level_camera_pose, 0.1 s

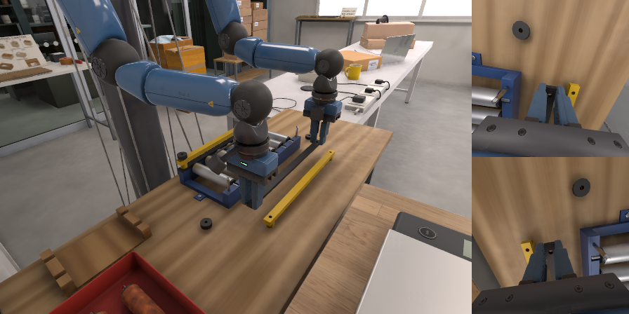R 21 380 441, 0 100 0, -78 0 63, 17. L 239 379 715, 0 100 0, 78 0 -62, 17. Base. Camera 435, -2 52 85, 100 4 0
R505595360500600500422500563017 L560595429500600500578500438017 B500500500

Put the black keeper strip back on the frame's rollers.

R503583362500600500422500563010 L558583430500600500578500438009
